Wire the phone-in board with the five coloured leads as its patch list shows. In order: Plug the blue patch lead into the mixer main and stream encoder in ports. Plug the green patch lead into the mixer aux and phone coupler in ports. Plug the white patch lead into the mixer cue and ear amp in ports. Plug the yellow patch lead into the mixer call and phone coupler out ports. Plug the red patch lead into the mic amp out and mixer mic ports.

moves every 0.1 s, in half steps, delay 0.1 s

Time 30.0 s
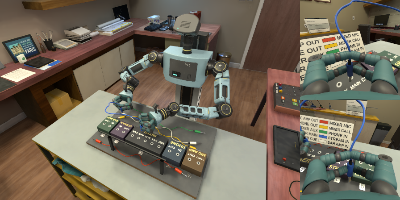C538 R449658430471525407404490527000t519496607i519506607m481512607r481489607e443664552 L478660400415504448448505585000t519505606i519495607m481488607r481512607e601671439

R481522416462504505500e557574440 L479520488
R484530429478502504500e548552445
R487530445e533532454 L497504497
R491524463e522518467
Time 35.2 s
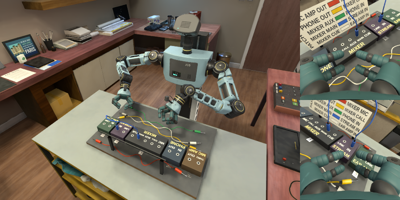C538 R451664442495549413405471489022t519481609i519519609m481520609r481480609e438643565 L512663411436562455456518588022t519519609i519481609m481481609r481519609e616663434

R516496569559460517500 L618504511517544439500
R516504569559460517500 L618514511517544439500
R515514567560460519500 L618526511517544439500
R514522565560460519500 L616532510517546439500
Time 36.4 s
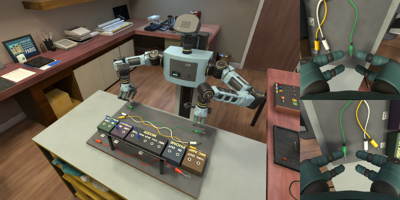C538 R457673474503599489443493418022t519481609i519519609m481520609r481480609e436641550 L561674417497600499531502595022t519519609i519481609m481481609r481519609e634643432

hold
R503502508
R501500504503498501500
hold
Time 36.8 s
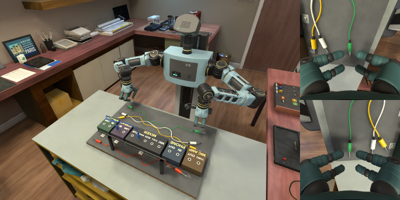C538 R457675477501600499448500415022t519481609i519519609m481520609r481480609e436642547 L562675417500600500532500595022t519519609i519481609m481481609r481519609e634642432

R501500502
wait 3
R503500501
hold
hold
R504508501 L499506503
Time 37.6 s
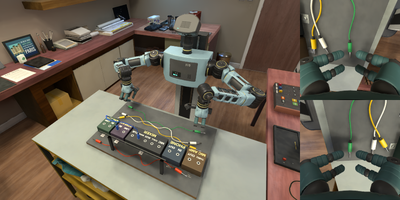C538 R457675477500600500448500414022t519481609i519519609m481520609r481480609e436642547 L562675417500600500532500595022t519519609i519481609m481481609r481519609e634642432

R508518497500502500500 L495518504
R516538492500506500500 L486538507
R521556488500508500500 L479558507
R525572487498510501500 L475574509500502500500
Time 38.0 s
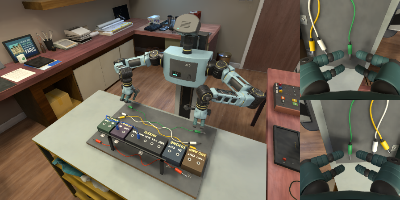C538 R459678476500600500447500415022t519481609i519519609m481520609r481480609e436643547 L561678417500600500532500595022t519519609i519481609m481481609r481519609e634643432

R521580488498508501500 L477580508
R516570492498506501500 L486570507
R509556497 L492554507
R506536500 L498536505
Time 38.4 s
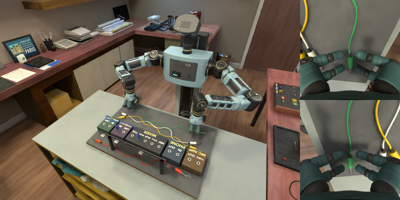C538 R462690474500600500443500418022t519481609i519519609m481520609r481480609e437647546 L558690418500600500533500595022t519519609i519481609m481481609r481519609e632648433

R503522501 L501522502
hold
hold
hold
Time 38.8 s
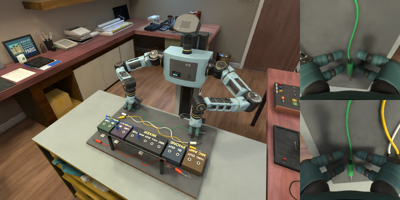C538 R462694474500600500443500418022t519481609i519519609m481520609r481480609e438649546 L558694418500600500533500595022t519519609i519481609m481481609r481519609e632649433

hold
R501504502500498500500t500505500i500495500m500495500r500505500 L501504502500498500500t500495500i500505500m500505500r500495500
R501510502 L500510500500496500500
R501510502t500505500i500495500m500495500r500505500 L500512500t500495500i500505500m500505500r500495500
R501510502500498500500t500505500i500495500m500495500r500505500 L500510500500496500500t500495500i500505500m500505500r500495500
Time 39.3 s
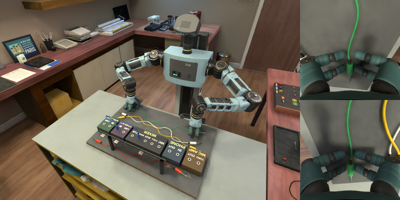C538 R462695474500600499444500417016t519484609i519516609m481517609r481483609e438649546 L558694418500600500532500595015t519515609i519484609m481484609r481516609e632649433

Rt500505500i500495500m500495500 Lt500495500i500505500m500505500r500495500
Rt500505500i500495500m500500501r500500501 Lt500495500i500505500m500500501r500500501
Rt500505500i500495500 Lt500495500i500505500m500499500r500501500
Rt500505500i500495500 Lt500495500i500505500
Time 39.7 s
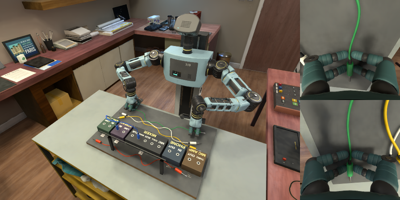C538 R462695474500600499444499417005t519490609i519511609m481514609r481486608e438649546 L558695418500600500531500595005t519510609i519489609m481486609r481514609e632650433

Rt500504501m500501501 Lt500496501
Rt500505501i500495501 Lt500496501i500504501
Rt500505500i500500501 Lt500495500i500500501
Rt500502498i500496497m500496498r500504498 Lt500495496i500508494m500508495r500492495
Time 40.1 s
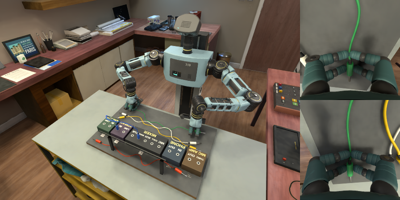C538 R462695474500600499444499417000t519494610i519509610m481514609r481485609e438649546 L558694418499600500530501595000t519506609i519491609m481485609r481515609e632650433

Rt500508493i500487490m500487491r500513491 Lt500490491i500516486m500517488r500484488
R497510499t500512488i500480482m500480483r500519484 Lt500487487i500521480m500521482r500479482
Rt500513487i500479480m500480481r500520482 Lt500488489i500519482
R501506502t500512489i500481482m500481483r500519483 Li500518483m500518484r500481484
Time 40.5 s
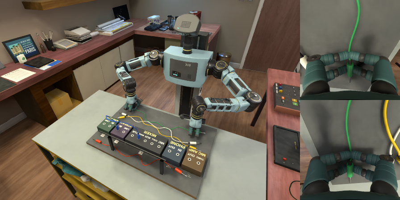C538 R462695474500600499444499417000t519496607i519507607m481512607r481488607e438649546 L557695418500600500530500595000t519504607i519494607m481489607r481512607e632650433

R501500502t500511490r500519484 L501500502
R501492502i500482483m500481484 L501492502
R501474502 L500474500
R503448501 L500448500499500503500
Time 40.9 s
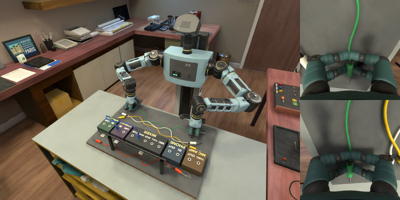C538 R462695474500600500444500417000t519496607i519506607m481512607r481488607e438649546 L557695418500600500530500595000t519504607i519494607m481489607r481512607e632650433

R507426495494508500500 L499426498496492508500
R514416485485522499500 L499414496493482515500
R518420472476534498500 L494418489490470525500
R523436464469544496500 L491432486486460533500e538476510
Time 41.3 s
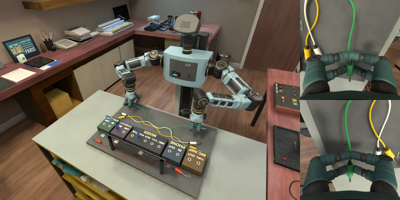C538 R463686473500600497441497419000t519496607i519506607m481511607r481488607e437647545 L557685418497600498527503596000t519504607i519494607m481488607r481512607e632647433

R528450458464548496500e497490499 L490446482484454538500
R530460458462552494500 L490454482482452538500
R531464457460552495500 L488458483482452540500
R531464457460552495500 L488460483482452540500
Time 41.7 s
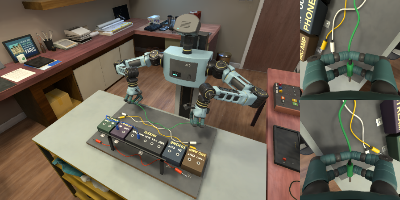C538 R467676465498597477421485441000t519496607i519506607m481511607r481488607e437645544 L555675414478596485499515599000t519504607i519494607m481488607r481512607e638643435

R531466455460552495500 L488460483480452541500
R531464455460552495500 L488460483480452541500
R531466455460554495500 L487460481480452541500
R531464455460554495500 L485460482480452541500
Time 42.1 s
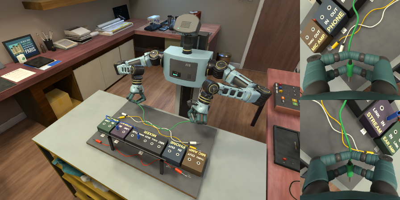C538 R471671459492591460408478467000t519496607i519506607m481511607r481488607e437646542 L553669411465589470473521594000t519504607i519494607m481488607r481512607e644642438

R531466455460552495500 L481464477481456543500
R532466453460552495500 L476466468478460546500
R532468446456550496500 L470472458477466548500
R533470437453546498500 L466478446472472552500
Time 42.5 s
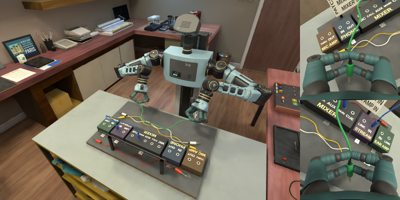C538 R476665450479580444403477504000t519496607i519506607m481511607r481488607e439648534 L549662406455573449443520579000t519504607i519494607m481488607r481512607e647643439

R534474422447538500500e532518429 L460484436471478555500
R533478408444530503500 L455490427467484556500
R533484395439524507500 L451492422464488555500
R531488385438516509500 L450496420464490555500e480552503
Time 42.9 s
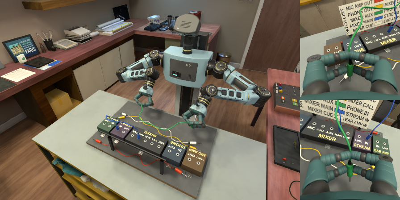C538 R481660436465562430406482530000t519496607i519506607m481511607r481488607e444651523 L542659395444549433428512568000t519504607i519494607m481488607r481512607e647647441

R529492379434512513500e553544445 L448496419464492555500e465570504
R529494377434508513500e566564451 L446498419462492556500e447598512
R528496376434506513500e584584455 L447506421468494547500e429618521
R526498376435506514500e600594460 L449522429476494534500e418618527
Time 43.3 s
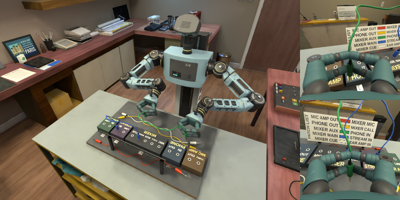C538 R485658416457533416410490543000t519496607i519506607m481511607r481488607e452657513 L533657381438517424423502563000t519504607i519494607m481488607r481512607e642657441

R516506384443506514500e603586468 L457532439484496521500e419600529
R503518401460504512500e594570477 L466532453e430576525
R492528424475502509500e576554486 L476526468e445552519
R485532446e557540495 L484518480498498501500e460536514
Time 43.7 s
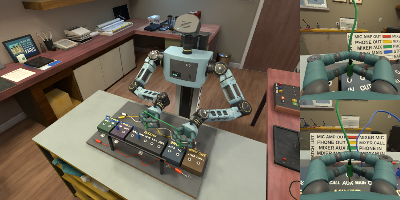C538 R488658399453508412412497547000t519496607i519506607m481511607r481488607e468670507 L527660372438503422422498562000t519504607i519494607m481488607r481512607e631673445

R483528464e542528498 L490512491e474522509
R486520477e530520500 L494506496
R490514489e520514502
hold
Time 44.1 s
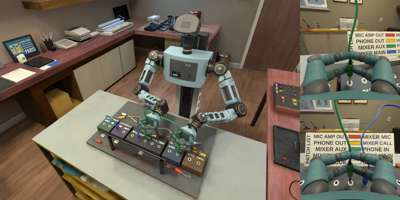C538 R485662391452502412412498548000t519496607i519506607m481511607r481488607e476676506 L525663369438502421421498562000t519504607i519494607m481488607r481512607e626677447

hold
hold
hold
hold
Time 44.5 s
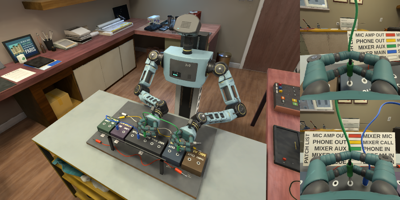C538 R485663391452502412412498548000t519496607i519506607m481511607r481488607e477677506 L525663369438502421421498562000t519504607i519494607m481488607r481512607e626678447

R499498503
hold
R497496503
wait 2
R499498503
hold
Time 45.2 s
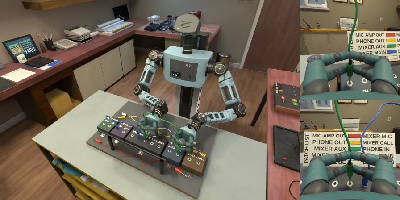C538 R485663391452502412412498548000t519496607i519506607m481511607r481488607e477677506 L525663369438503421421498562000t519504607i519494607m481488607r481512607e626678447

hold
R501502502
R501504502e510508503 L499500504
R501508502e517514505 L499504504
R501512502e520518508 L499510504e491514512
R501518504e520518508 L499516504e489520517
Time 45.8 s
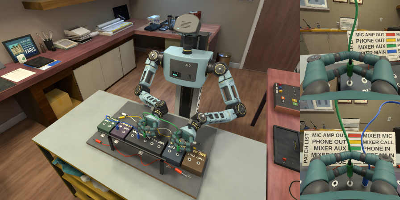C538 R485663391452502412412498548000t519496607i519506607m481511607r481488607e478678507 L525663369438503421421498562000t519504607i519494607m481488607r481512607e626678447

R499520503e518516509 L499520503e486522520
R499524504e519516510 L499522503
R499524503e519516510 L499524503
R499526503e519518510 L499524504
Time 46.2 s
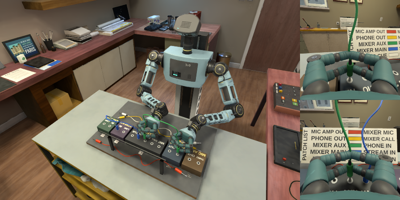C538 R485667391452502412412498548000t519496607i519506607m481511607r481488607e481681508 L525667369438503421421498562000t519504607i519494607m481488607r481512607e624681450

R499526503e519516510 L501524504
R499528503e519516510 L501528502
R499526503e518514509 L500528500
R499528503e513512508 L498528501
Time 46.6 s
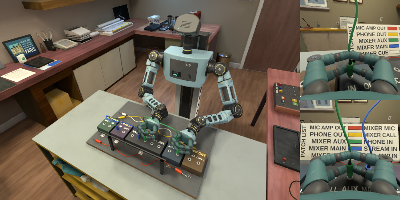C538 R485670391452502412412498548000t519496607i519506607m481511607r481488607e484683510 L525670369438502421421498562000t519504607i519494607m481488607r481512607e623683452

R498524501 L498528501
R498520501 L500522500
L500518500
R498516501
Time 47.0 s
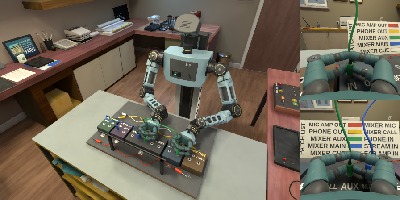C538 R485672391452502412412498548000t519496607i519506607m481511607r481488607e486684510 L525673369438502421421498562000t519504607i519494607m481488607r481512607e623684453

hold
hold
R498510501t500509492i500485485m500483485r500517485 L498510501t500491492i500516486m500517486r500483486
R498506501t500500497i500495494m500492493r500509493 L498504501t500500497i500506494m500508493r500491493
R498502501t500489502i500508501m500503500r500498500 L501500502t500511501i500492500m500497500r500503500
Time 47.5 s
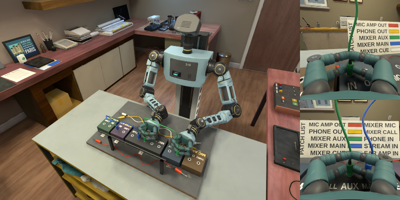C538 R485672391452502412412498548000t519496607i519506607m481511607r481488607e486684510 L525673369438502421421498562000t519504607i519494607m481488607r481512607e623684453

R501500504500500500500t500487502i500513502m500508501r500494501 L501498504t500513502i500487502m500493502r500507502
R503498509t500486503i500514503m500508502r500493502 L505498509t500514503i500486503m500493502r500508502
R508494516t500492502i500511502m500507502r500494502 L509492514t500508502m500494502
R510490522t500497501i500504501m500505502r500497501 L514490521t500503501i500497501m500498501r500502501
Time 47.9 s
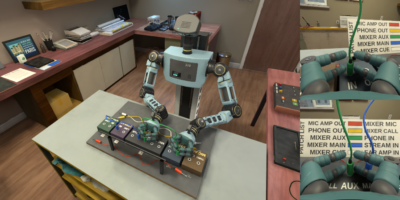C538 R485673391452503412412498548017t519483609i519516609m481517608r481483608e486685511 L525673369438503421421498562017t519517609i519484608m481483609r481517609e623684453

R513490530i500501500m500501500r500499500 L518490526
R517486543501498502500t500501500i500498500m500499500r500501500 L525486536501500497500t500499500
R519482561507494502500 L536480549502504495500
R508476582521486505500e454514555 L545474562508510480500e587440482
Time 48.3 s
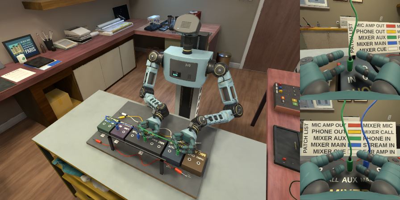C538 R487672395453502412412498547024t519480610i519520609m481520609r481480609e485687513 L528672373438503421421498562023t519520610i519480609m481481609r481519609e627684454

R490474597535474509500e419500565 L550470569513518466500
R473472603548464515500e388480567 L548470570521526452500
R462474603555458517500e375458566 L547472566526530442500
R459472601559454517500 L546474564527532439500
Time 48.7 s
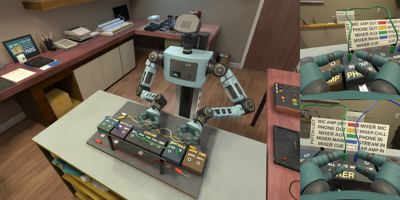C538 R487668408462514409408488537022t519481610i519519609m481519609r481481609e475688523 L535667383434516427426505567022t519519610i519481609m481481609r481519610e641672450

R459474599562452518500 L548474564529532437500
R459472599562452518500 L545476562529534437500
R457474600562452518500 L542478557529534437500
R456480596562454518500 L534486549529534437500
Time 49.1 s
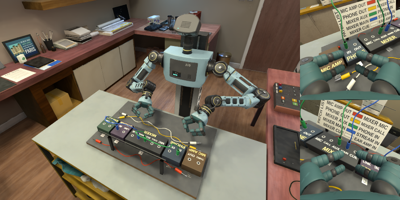C538 R480665424482541411404472506022t519481610i519519609m481519609r481481609e456678532 L542664393434548442442516580022t519519609i519481609m481481609r481519610e651652445

R452486591562454518500 L529496541529534437500
R449496584561454517500 L521508531529534437500
R444504577563454516500 L518518521529536439500
R442514571563454516500 L514526514529534439500
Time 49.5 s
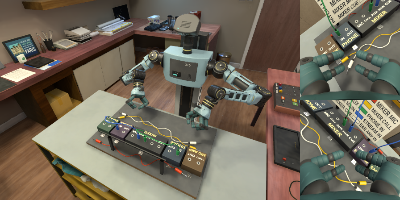C538 R473664439496567426410465473022t519481610i519519609m481519609r481481609e445665538 L547664400446575462463519591022t519519609i519481609m481481609r481519610e647647440

R441522567563454516500 L510528511529534439500
R442526563563452516500 L510530509527532438500
R441528561561454517500 L507532508525532440500
R441528561561454517500e486452479 L506528506523528445500e419480469
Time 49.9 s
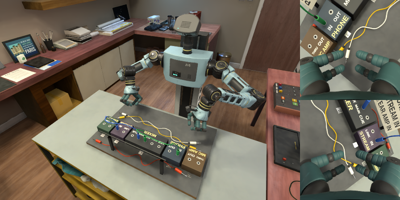C538 R466667448504586449422470445022t519481610i519519609m481519609r481481609e441657539 L550669402466592481484514598022t519519609i519481609m481481609r481519610e634646433

R444528558559456517500e486444484 L506524506520524455500e434472475
R448524552552462516500e486444486 L506516504514518467500e456470484
R457520545545468514500e491452486 L506512504509512478500e471476489
R470514534533476510500e494466489
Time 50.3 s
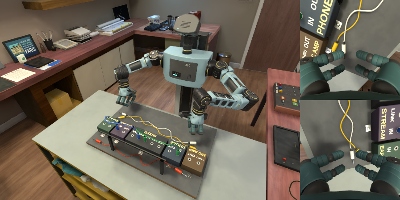C538 R455673459504599484444489418022t519481610i519519609m481519609r481481609e439650537 L551674403495600498503502600022t519519609i519481609m481481609r481519610e623643429

R480510522524484507500e497476491
R489506512
hold
hold
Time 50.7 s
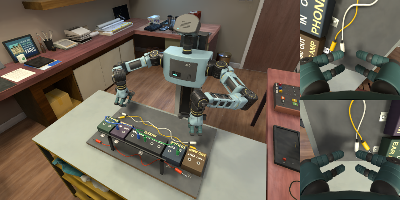C538 R451675464501600500454500411022t519481610i519519609m481519609r481481609e438645536 L552675403500600500506500600022t519519609i519481609m481481609r481519610e621641428

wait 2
R501498502
Rt500491503i500509503m500508503r500491503 Lt500509503i500492503m500491503r500509503
R503500503t500480514i500523517m500522517r500478517 L501500502t500520514i500478517m500478517r500522517e502492499
R505502502499500498500t500473521i500525521m500524521r500475521e498492505 L499502503499500503500t500527521i500476521m500476521r500524521e506490500
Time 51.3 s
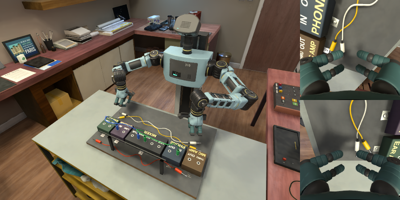C538 R451675464500600500454500411025t519479610i519520610m481521610r481480610e438645536 L552675403500600500506500600025t519521610i519479610m481479610r481521610e621641428

R507506502496500495500e496488508 L497504503500500506500e511488500
R509506501495500493500i500512507m500512507r500488507e496490512 L495508504501500508500i500488507m500488507r500512507
R511508500494500489500e498498511 L495510504501500510500
R513510500493500487500i500503501r500497501 L493512505500500513500
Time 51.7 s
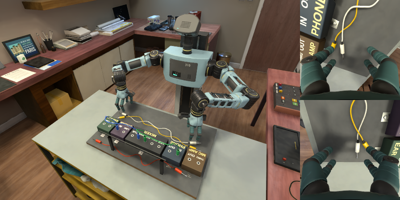C538 R452676464503600499454500411078t519452631i519546630m481546630r481454630e438643537 L551676403497600500506500600077t519548631i519454630m481454630r481546631e623640428

R513514500493500487500 L493512505501500515500
R515514501493500487500 L491512505501500515500
R517514500493500487500 L491512505501500515500
R515514501493500486500 L491514505501500515500
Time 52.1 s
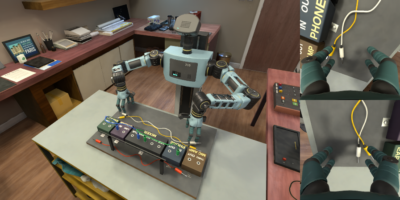C538 R454678464510599495454500411080t519452631i519548631m481548631r481452631e437644539 L549678404490599501506500600080t519548631i519452631m481452631r481548631e625641429

R515516501493502486500 L493516505501500515500
R513522502493502487500 L493520505501500515500
R511532500495500491500 L494528506500500513500
R510538503496500495500 L496536506
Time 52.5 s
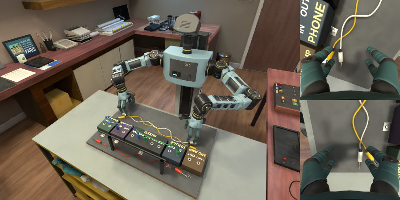C538 R456680464516598492453501412080t519452631i519548631m481548631r481452631e437646542 L548680404483599501506500600080t519548631i519452631m481452631r481548631e628643430

R507540508 L499542504
R510534518 L500538513
R514520529 L503524527
R520508538 L503510539
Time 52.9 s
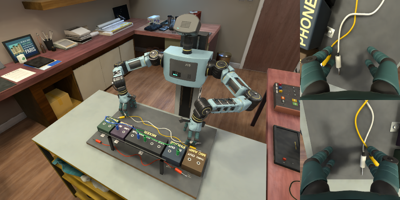C538 R457687464518598491453500412080t519452631i519548631m481548631r481452631e437648544 L547686405480598501506500600080t519548631i519452631m481452631r481548631e629645431

R522504543 L504502547
R522504543m500494502 L504500547
R520504538m500492502 L504500547
R517504530m500491502 L503500544m500501501
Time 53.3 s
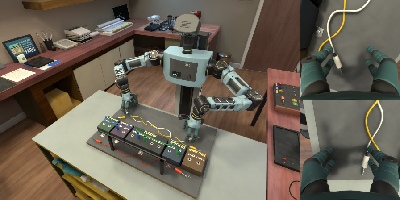C538 R460687471517598489453499412080t519452631i519548631m481554630r481452631e437647550 L548688412479598501506501600080t519548631i519452631m481451631r481548631e632646432

R512502523m500489502 L503500539
R508502516m500487502 L502500531
Rm500486502 L502498523m500502500
R501498504m500486502 L501498515
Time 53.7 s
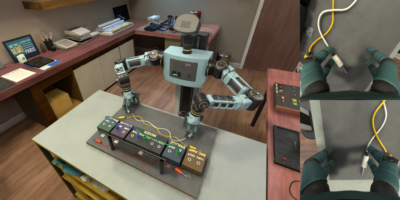C538 R462687474517598489453499412080t519452631i519548631m481552630r481452631e437646554 L548688418479598501506501600080t519548631i519452631m481451631r481548631e633646433

R499492496 Lm500501500
R493480487m500501500 L501494502
R490470478m500506499 L502488493
R490470478 L500480483
